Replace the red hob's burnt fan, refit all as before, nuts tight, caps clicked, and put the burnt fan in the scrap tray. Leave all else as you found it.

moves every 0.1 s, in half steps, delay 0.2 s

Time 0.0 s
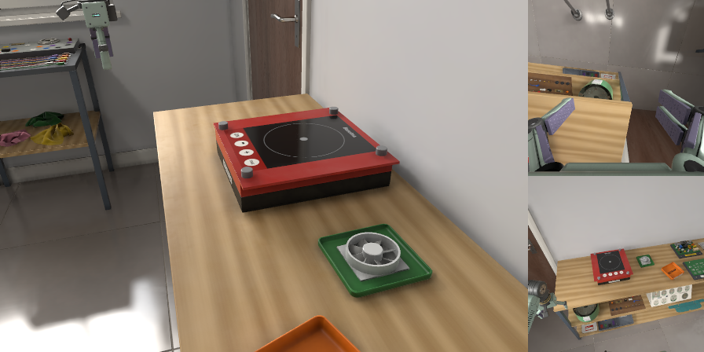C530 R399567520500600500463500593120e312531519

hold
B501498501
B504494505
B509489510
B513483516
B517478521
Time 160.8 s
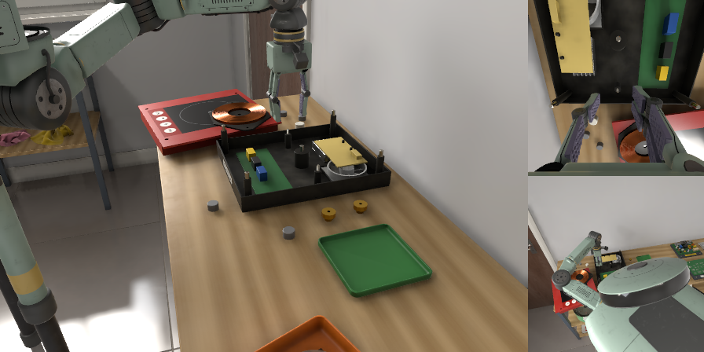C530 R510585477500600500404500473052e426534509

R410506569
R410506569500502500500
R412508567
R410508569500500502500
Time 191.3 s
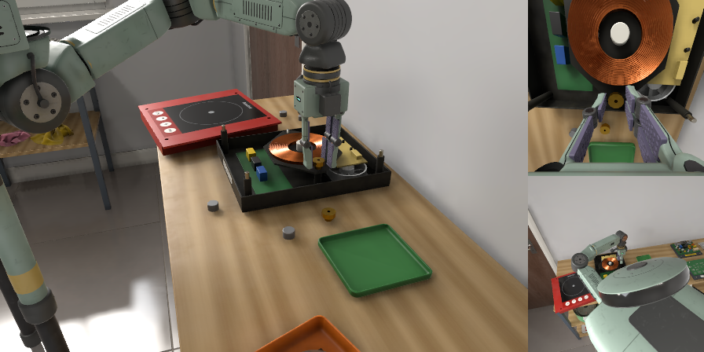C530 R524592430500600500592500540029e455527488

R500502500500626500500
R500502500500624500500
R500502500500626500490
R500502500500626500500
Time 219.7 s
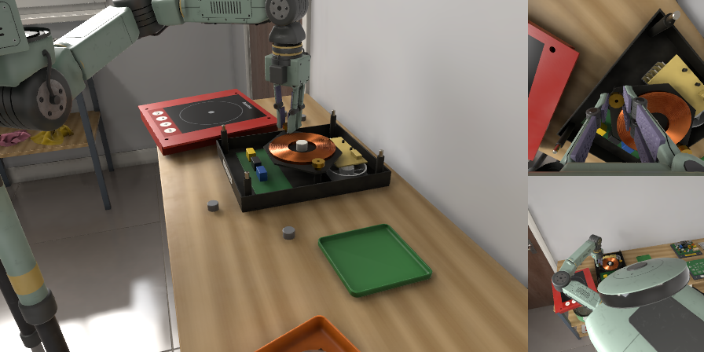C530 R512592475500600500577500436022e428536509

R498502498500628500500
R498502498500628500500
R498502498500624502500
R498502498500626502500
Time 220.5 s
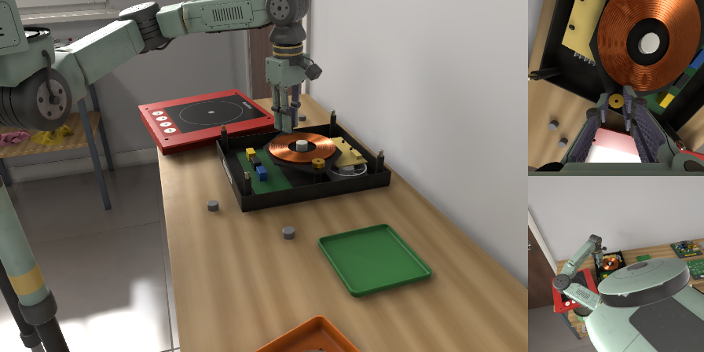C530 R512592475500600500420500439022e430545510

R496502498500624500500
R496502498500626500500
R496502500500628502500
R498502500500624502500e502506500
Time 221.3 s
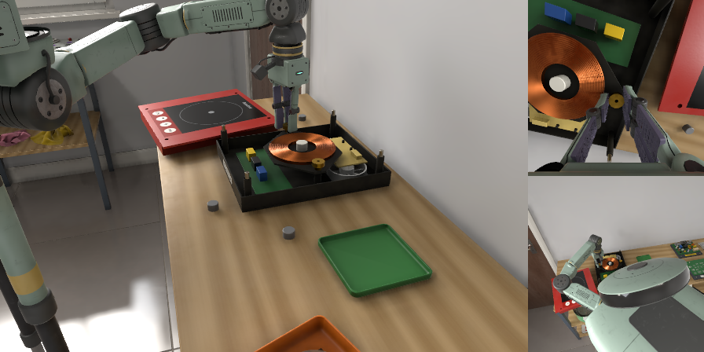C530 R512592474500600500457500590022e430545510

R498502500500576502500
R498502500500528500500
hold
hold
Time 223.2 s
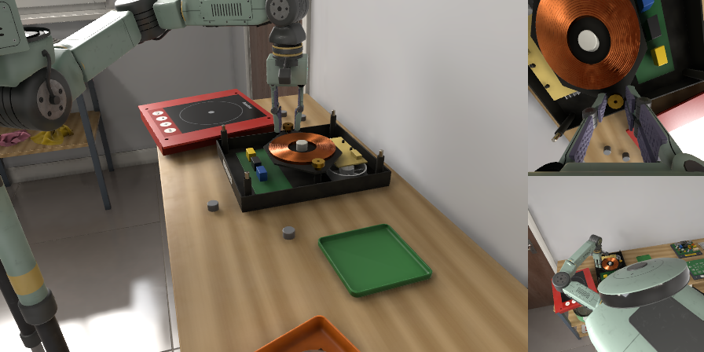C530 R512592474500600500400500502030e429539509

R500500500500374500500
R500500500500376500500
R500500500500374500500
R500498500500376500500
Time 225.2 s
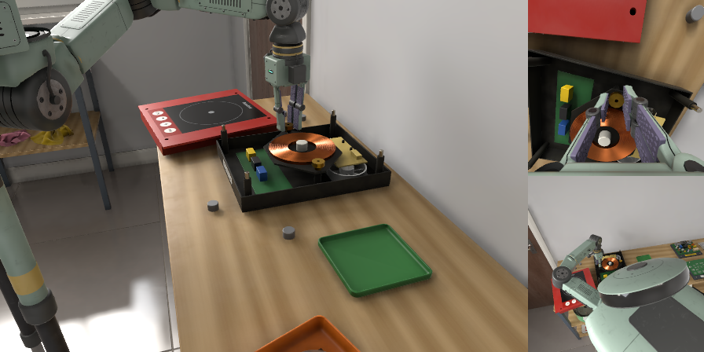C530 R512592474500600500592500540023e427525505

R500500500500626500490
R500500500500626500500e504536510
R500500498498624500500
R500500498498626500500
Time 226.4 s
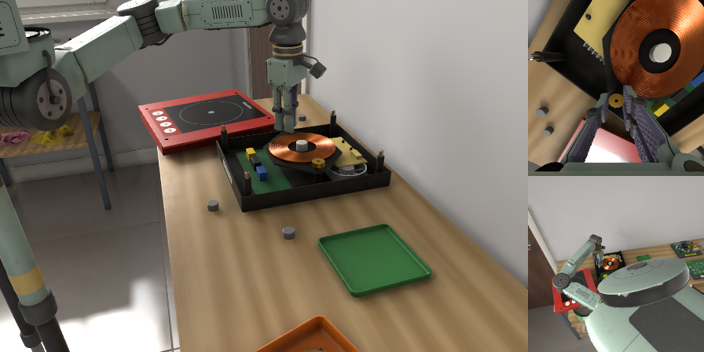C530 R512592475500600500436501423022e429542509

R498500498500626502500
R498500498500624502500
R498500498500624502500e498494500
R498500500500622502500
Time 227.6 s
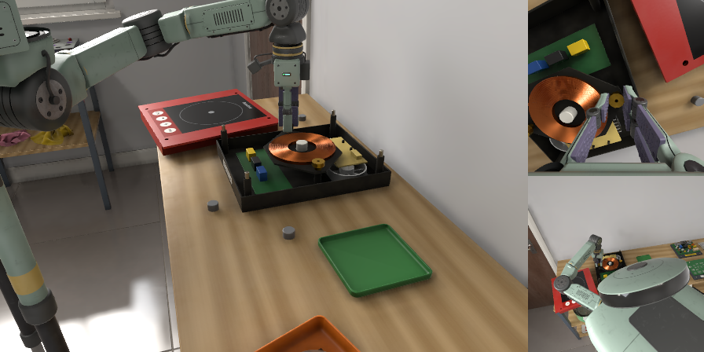C530 R512592474500600500518500598022e431549510

hold
R500500500500450502510
R500500500500400502508
R498500500502378500500
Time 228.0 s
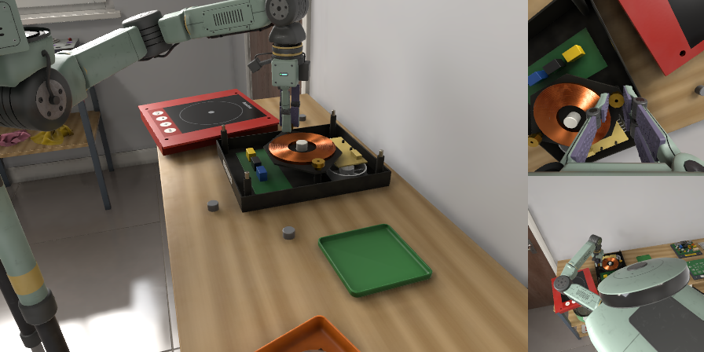C530 R512592474500600500523500597022e431549510

R498500500502374500500
R500500500500376500500
R502500500500374500500
R500500500500376498500
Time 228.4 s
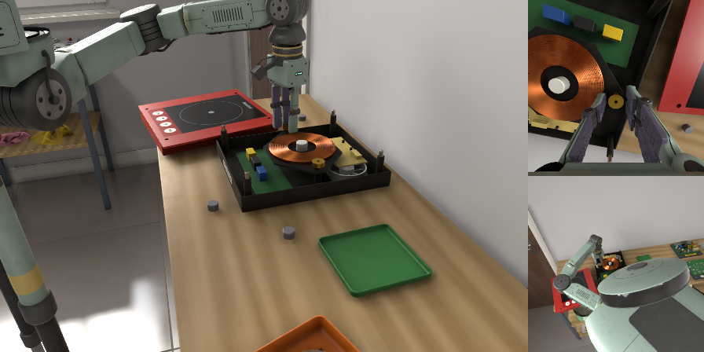C530 R512592474499600501439499579032e430546510

R500498500500374498500
R500500500500376500500
R502500500500378500500e498486498
R500500500500376500500
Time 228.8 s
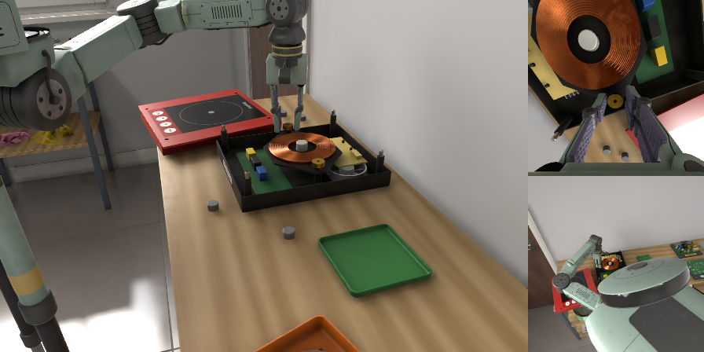C530 R512592474500600500400500502030e429542509

R498500500500376500500
R500500500500374500500
R500498500500374500500
R500500502500374500500
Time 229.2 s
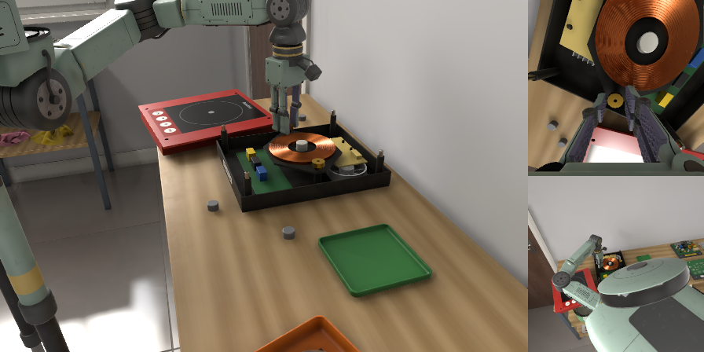C530 R512592474500600500435500424030e429538509

R500500502500376500500
R500500500500376500500
R500500500502378500500
R500498500502376500500e498486496
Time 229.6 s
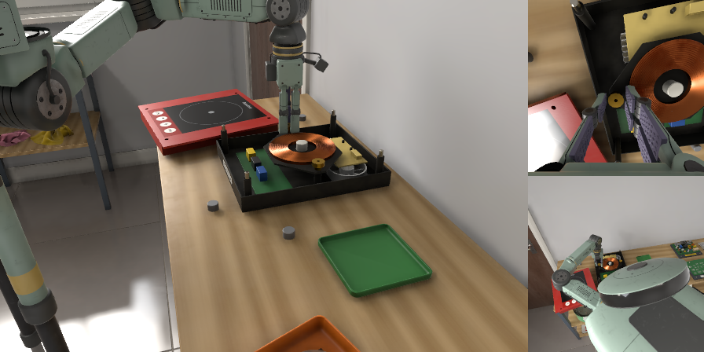C530 R512592474500600500520500402030e428532508

R500498500500376500500e500504502
R500500500500378498500
R500500500500374500500e498504502
R500500498500374500500e500504500
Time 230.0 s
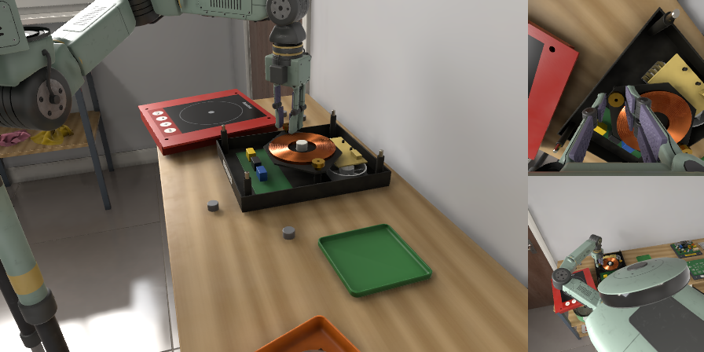C530 R512592474500600500588500453030e428529507

R500502500500376500500
R500500500502374500500
R500498500500390500485
R500498500500474500500e500498500
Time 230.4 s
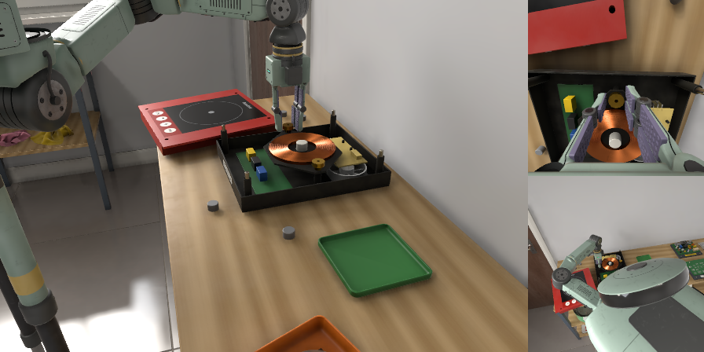C530 R512592474500600500592500540030e427528506

R500500502500566500500
R500502500500614500500
R500502500500622500500
R500502500500626500500
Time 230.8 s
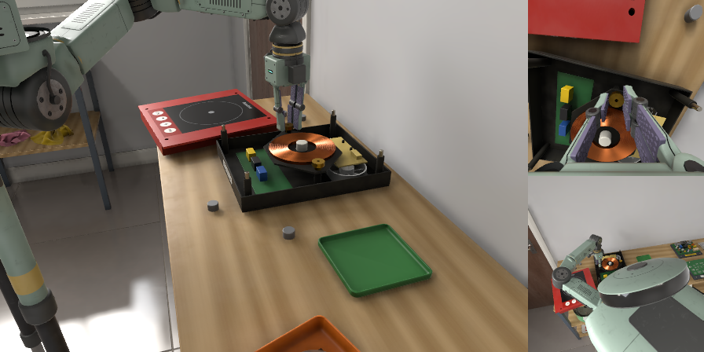C530 R512592474500600500592500540023e427526506

R500502500498624500490
R500502500498622500500
R500502498500624500500
R500502498500626500500
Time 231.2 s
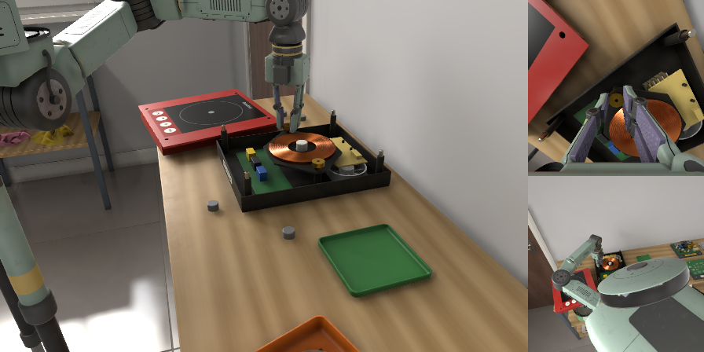C530 R512592475500600500589500454022e428532508

R500502498500624502500e506532506
R500502498500624502500
R500502498500624502500
R498502498500622500500
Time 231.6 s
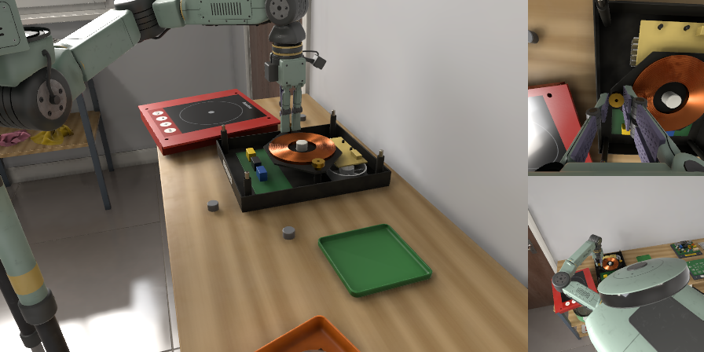C530 R512592475500600500519500402022e428538509

R498502498500624500500
R498502498500624502500
R498502498500626502500
R498502498500624502500
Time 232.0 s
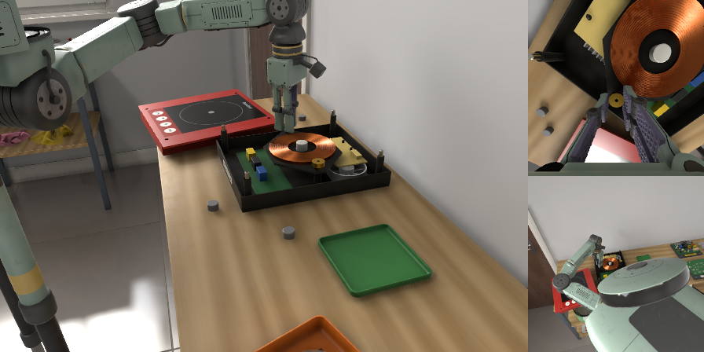C530 R512592475501600500436500423022e429543510

R498502498500624502500
R498502498500626502500e502494498
R498502498500624502500
R498502500500624502500
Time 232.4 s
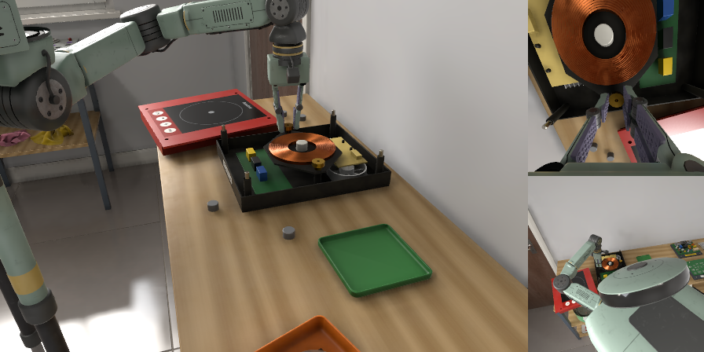C530 R512592474500600500400500502022e430546510

R498502500500626502500
R498502500500622502500
R498502500500624500500
R498502500500624500500
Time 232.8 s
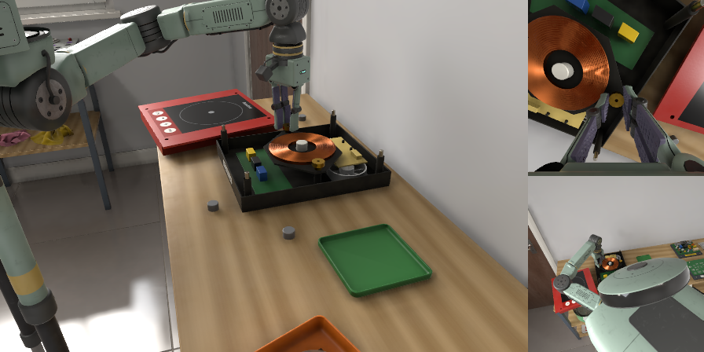C530 R512592474500600500430500572022e430546510

R498502500502618500500
R498502500502574500500
R500502500500530500500
hold
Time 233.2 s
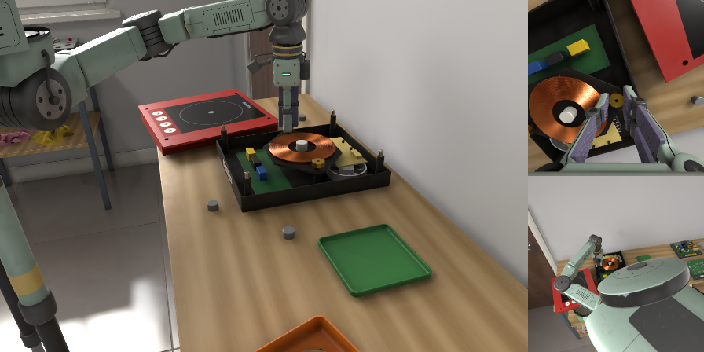C530 R512592474500600500518500598022e431549510

hold
R500502500500450502510
R500502500500400502508e490454498
R498500500500374500500
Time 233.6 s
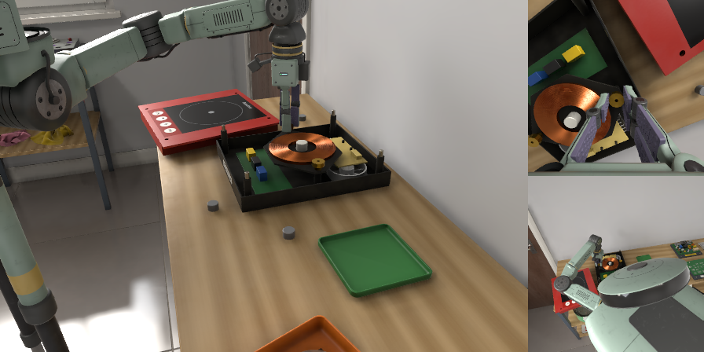C530 R512592474500600500521500598022e431549510

R498498502502374500500
R500500500500378500500
R502500500500374500500
R500498500500376500500
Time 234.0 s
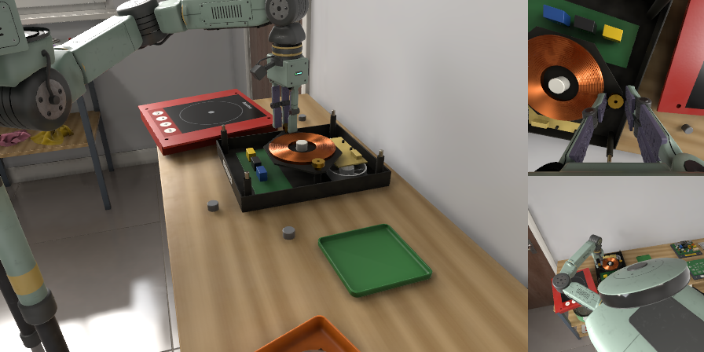C530 R512592474499600500439499579030e429542509

R500500500500376500500
R500500500500378498500
R500500500500376500500e496488498
R500498500500374500500
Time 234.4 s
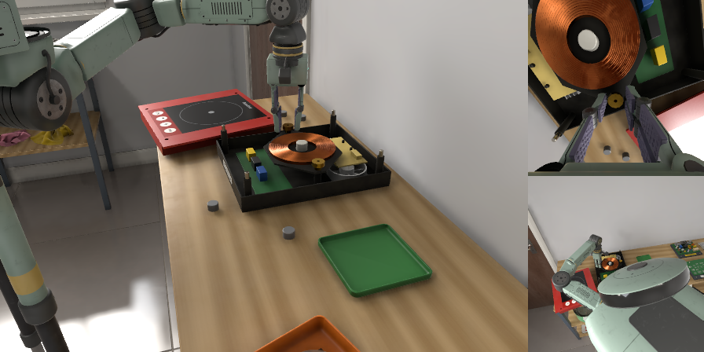C530 R512592474499600500400499502030e429537509

R500500500500374500500
R500500500500374500500
R500500500500374500500
R500500500500376500500
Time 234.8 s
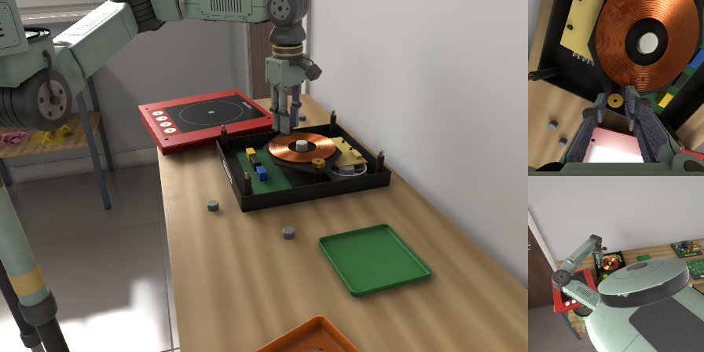C530 R512592474500600500436500423030e428533508

R500500502502376500500e498484496
R500498500500378500500e500504502
R500500500500374500500e500512504
R500500500500378500500
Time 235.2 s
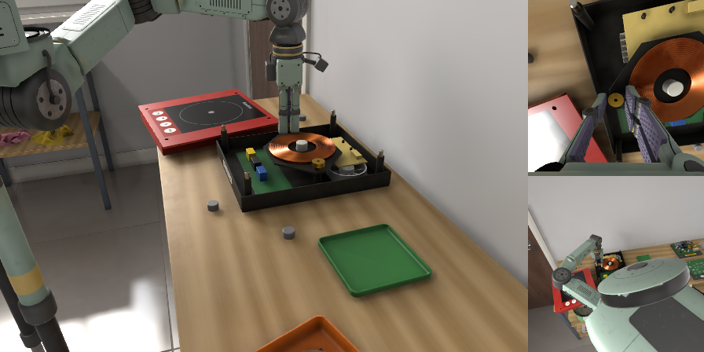C530 R512592474500600500520500402030e427528506

R500498500500374500500e500504502
R500498500502374500500e500504502
R500502500500376500500e500500500
R500502500500376500500e500502500
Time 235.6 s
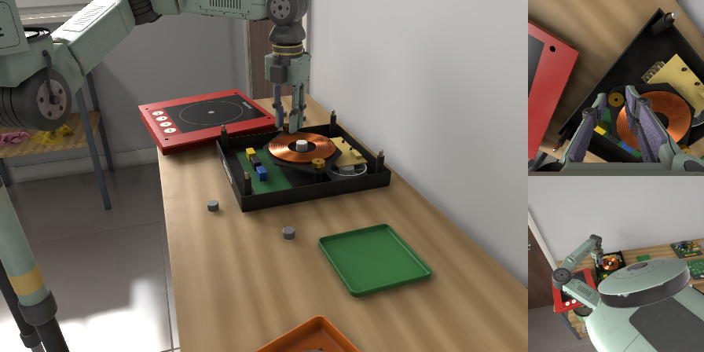C530 R512592474500600500589500454030e427529506

R500498500500376500500
R500500500500376500500e500482494
R500498500500392500485
R500500500500474500500
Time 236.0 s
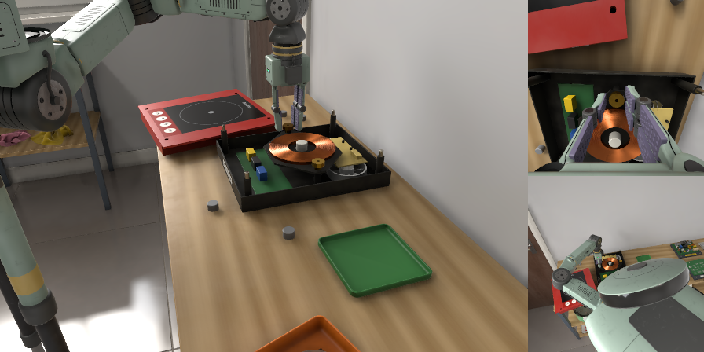C530 R512592474500600500592500540030e427529506

R500500500500566500500
R500502500500614500500
R500502500500624500500
R500502500500624500500
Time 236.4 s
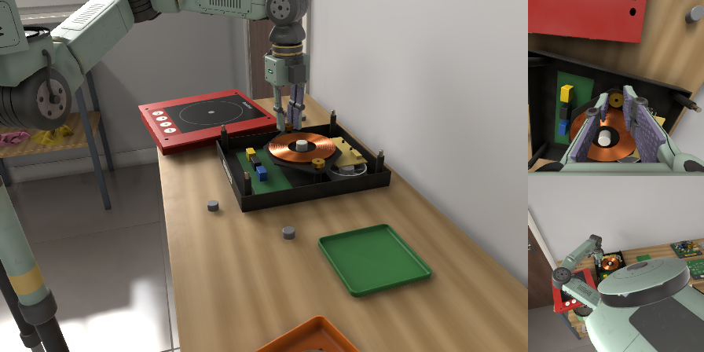C530 R512592474500600500592500540023e427527506

R500502500500624500500
R500502498500624500490e506536508
R500502498500626500500
R500502498500624500500
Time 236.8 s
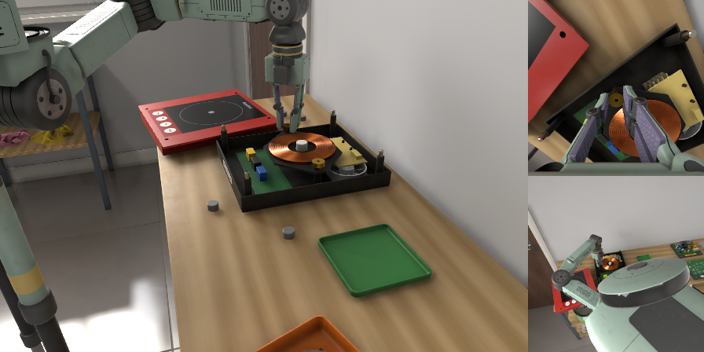C530 R512592475500600500589500454022e428533508

R500502498500624502500
R500502498500622502500
R500502498500622502500
R498502498500626502500
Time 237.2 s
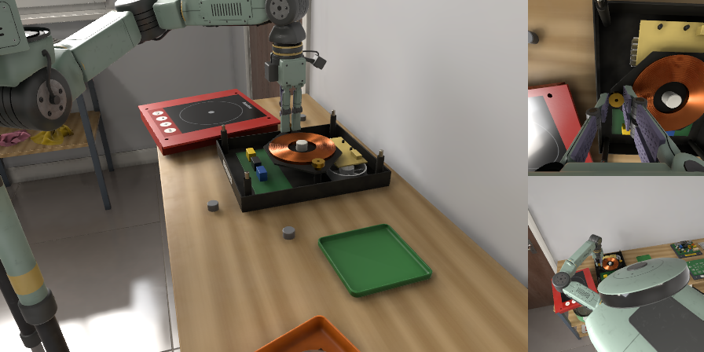C530 R512592475500600501520501402022e429539509

R498502498500626502500
R498502498498624502500
R498502498498622502500
R498502498500626502500
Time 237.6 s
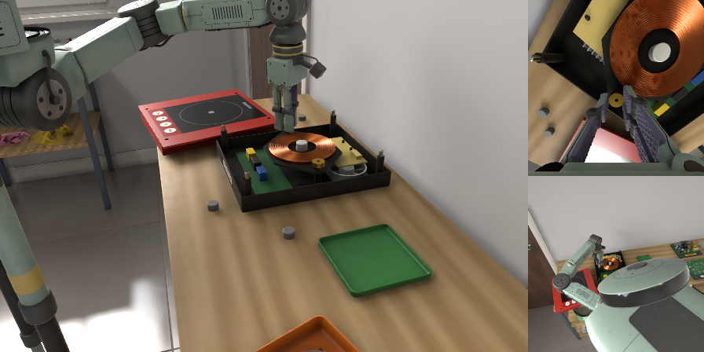C530 R512592475500600501436501423022e430543510

R498502498500624502500e502504500
R498502498500626502500e498494500
R498502500500624502500
R498502500500624502500
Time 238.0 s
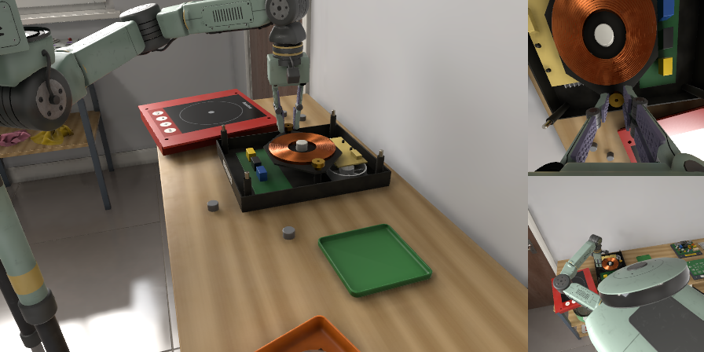C530 R512592474501600500400501502022e430545510

R498502500500624502500
R498502500500622502500e500500500
R498502500500624502500e498482498
R498502500502626502500
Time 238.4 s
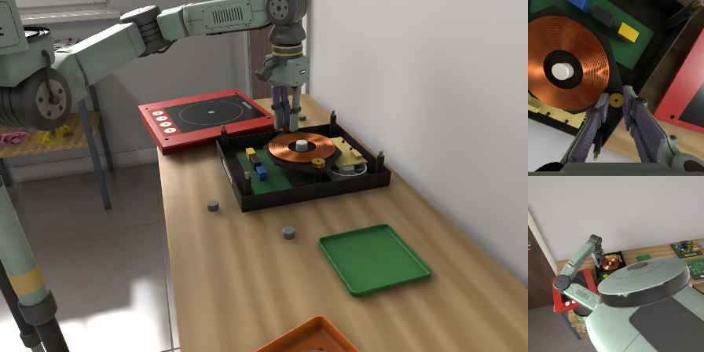C530 R512592474501600500439501579022e430547510

R498502500502616502500
R500502500500574500500
R500502500500530500500
hold
